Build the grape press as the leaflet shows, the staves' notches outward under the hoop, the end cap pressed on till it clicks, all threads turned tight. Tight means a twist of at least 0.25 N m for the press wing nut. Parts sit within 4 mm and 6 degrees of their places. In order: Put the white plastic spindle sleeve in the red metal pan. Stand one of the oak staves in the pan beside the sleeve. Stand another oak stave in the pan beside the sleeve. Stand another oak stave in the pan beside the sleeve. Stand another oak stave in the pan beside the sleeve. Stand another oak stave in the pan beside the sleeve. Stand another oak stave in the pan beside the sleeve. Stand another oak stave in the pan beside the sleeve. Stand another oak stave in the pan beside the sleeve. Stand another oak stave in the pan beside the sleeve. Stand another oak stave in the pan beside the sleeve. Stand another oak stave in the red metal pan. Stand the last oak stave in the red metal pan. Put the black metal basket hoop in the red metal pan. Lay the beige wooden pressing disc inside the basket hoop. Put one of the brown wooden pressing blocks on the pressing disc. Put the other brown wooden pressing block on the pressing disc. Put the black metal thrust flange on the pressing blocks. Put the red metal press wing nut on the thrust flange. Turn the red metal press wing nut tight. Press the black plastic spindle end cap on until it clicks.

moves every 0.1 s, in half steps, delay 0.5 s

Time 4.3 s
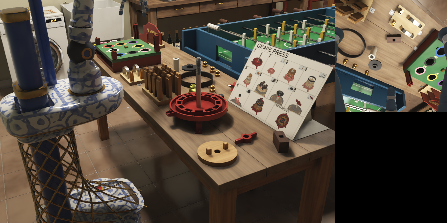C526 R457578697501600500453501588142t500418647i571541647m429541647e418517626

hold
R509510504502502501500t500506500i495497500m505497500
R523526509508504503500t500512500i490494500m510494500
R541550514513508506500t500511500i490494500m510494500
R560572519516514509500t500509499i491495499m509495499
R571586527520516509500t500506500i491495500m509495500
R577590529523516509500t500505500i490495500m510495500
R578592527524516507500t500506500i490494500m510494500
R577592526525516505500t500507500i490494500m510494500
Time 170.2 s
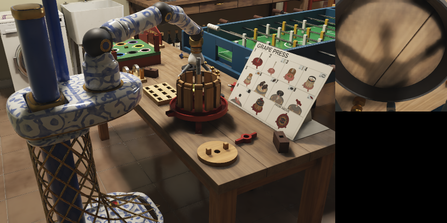C526 R529669694500600500589500546142t500395630i592553632m410552633e486569636

Rt500528511m534481512
Ri467480513
R500494500
R500472500m532481512
R499438497
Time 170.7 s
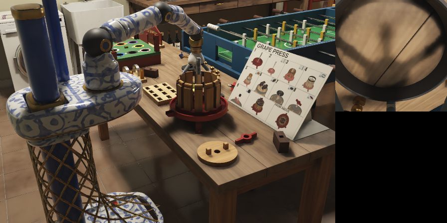C526 R529669694500600500589500546142t500401636i585549636m416549637e486568636

R500398490
R500380483
R498374472
R496378461
R495384448
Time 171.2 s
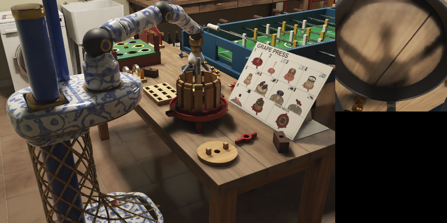C526 R529667695500600500589500546142t500403636i585549636m417549637e486567635

R494390435e485414437
R494398421e483418430
R495408409e474422429
R494420403e468428430
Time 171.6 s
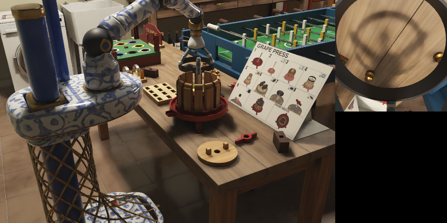C526 R529643691501600500589499546142t500403636i585549636m417549637e484549630

R492430395
R492440388
R493448383
R492456381
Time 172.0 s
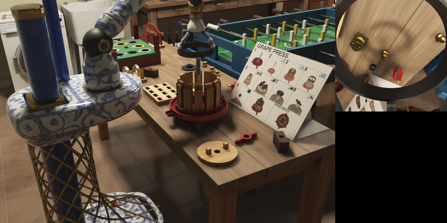C526 R528620677501600500589499546142t500403636i585549636m417549637e480529616

R494462379
R493468376
R493474376
R491484375499500502500
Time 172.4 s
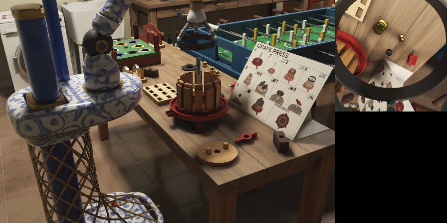C526 R527605655501600501589499546142t500403636i585549636m417549637e472514600

R492500378
R493524383499500502500
R495552397
R498580428
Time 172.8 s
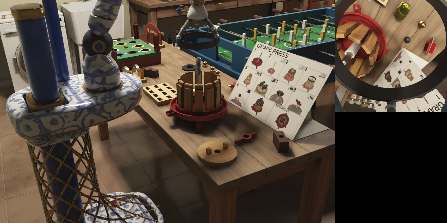C526 R526597629500600501589499546142t500403636i585549636m417549637e461505587

R498590460
R498578482
R499550494
R499520502
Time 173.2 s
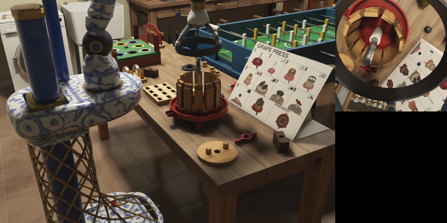C526 R524598602500600501588500547142t500403636i585549636m417548637e453501580

Ri467479513m532480512
hold
R500496500
R501500498
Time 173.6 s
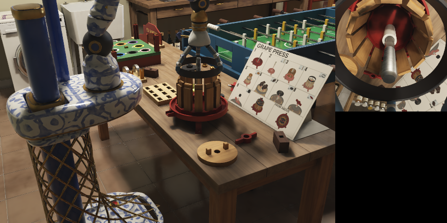C526 R524616591499600501588501547142t500403636i585549636m417548637e460504578

R499508497
R498512496
R499514497
R501516498
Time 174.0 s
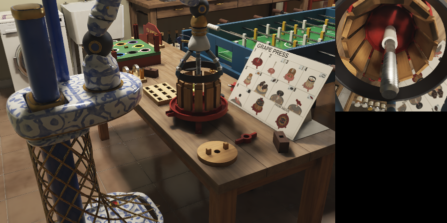C526 R524619592499600500588501547142t500403636i585549637m417548637e462505578

R500520500
R498518499
R498508499
hold
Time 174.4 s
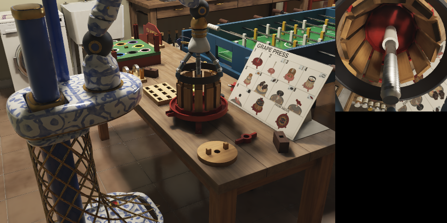C526 R524621591499600500588501547142t500403636i585549637m417548637e463505578

hold
R500500500t501515507i480487510m519488509
Rt500503501i497498502m503498502
Rt500499500i501500500m499500500
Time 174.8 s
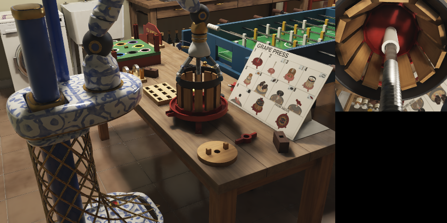C526 R524626591499600500588501547142t500403636i585549637m417548637e466507578

Rt500499499i501501499m499501499
Rt500499499i501501499m499501499
Rt500498498i501501499m499501499
Rt500493494i507504495m493504495
Rt500492493i508504494m491505494
Rt500494495m493504495
Ri502501498
hold
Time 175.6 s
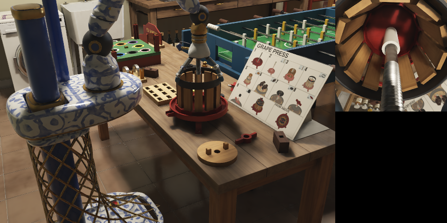C526 R524626591499600500588501547142t500400634i587551635m414550635e466507578

hold
R500478500
R499454497500498500500
R495442479500490500500
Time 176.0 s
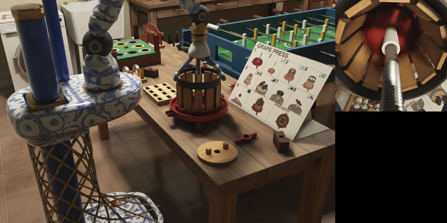C526 R524626591499600500588501547142t500392627i594554630m406555629e466507578

R492442458500478500500
R489464427500464500500
R486492400500450500500
R485514388500444500500
R487526384498442499500
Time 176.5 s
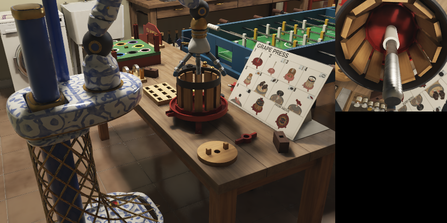C526 R523620590499600500588500548142t500392627i593554630m405555629e463505578

R495530385498440499500
R503530386498440499500e523518445
R513530385498442499500e529524437
R522532387498442499500
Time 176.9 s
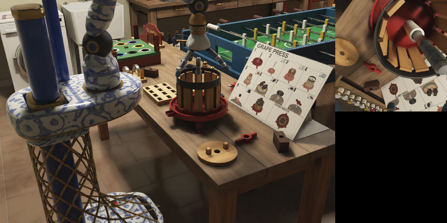C526 R521614573500600501569500572142t500392627i593554630m405555629e456502573

R533532392498440499500
R541534395498442499500
R544542397498444499500
R545554407497448498500
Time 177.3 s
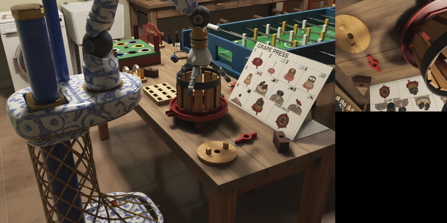C526 R521621547500600501531499595142t500392627i593554630m405555629e459505563

R538574424497458498500
R529586444498470499500
R517576468498482499500
R508556488
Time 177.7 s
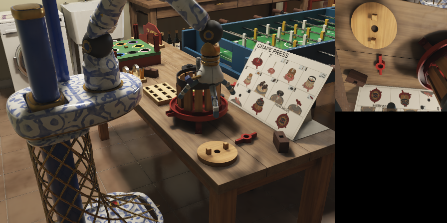C526 R528628523499600501487499599142t500392627i593554630m405555629e467513548

R503530499
hold
hold
hold
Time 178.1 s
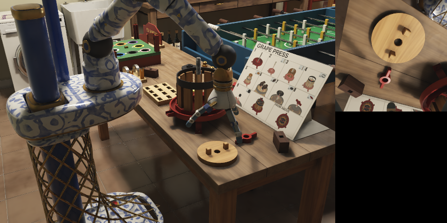C526 R535644508499600501460499592142t500392627i593554630m405555629e476528533

hold
Rt500501502i495497505m505497505
Rt500515512i489494509m512493510
Rt500521515i485491511m515491511
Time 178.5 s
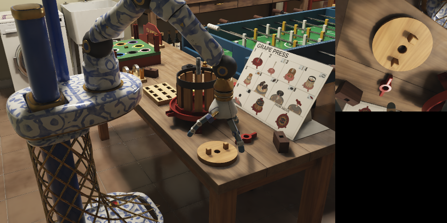C526 R536650508499600500458500591142t500392627i593554630m405555629e479533531

Rt500518513i484491510m515491511
Rt500523512i486492508m514491508
Rt500524510i488493505m512493506
Rt500524509i491495503
Rt500525507i493496502m507496502
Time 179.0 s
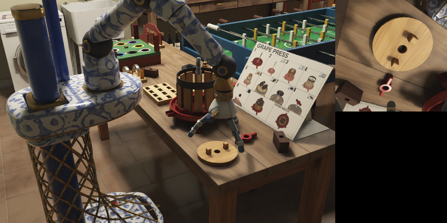C526 R536650508500600500458500591142t500395631i589552634m410553633e479533531

Rt500525504i493496501m506497501
Rm505497501
Rt500512500i496498500m505497500
Rt500509499
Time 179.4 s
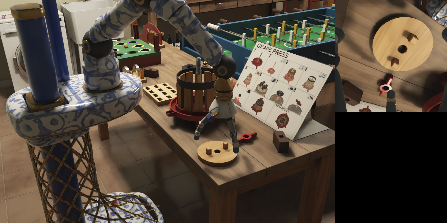C526 R536650508500600500458500591142t500424648i572541645m427542645e479533531

R502502501t500508499
R502516504500498500500t500507498
R503534507t500507497
R503546507t500508497
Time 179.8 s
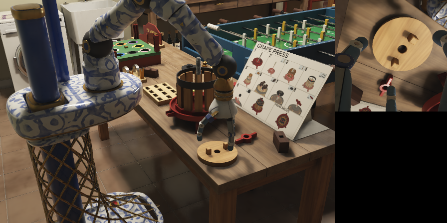C526 R536650508500600500458500591113t500454655i563536647m435538647e479533531

R501550506t500509496
R501542503t500510495
R501530503t500508496
R500516500
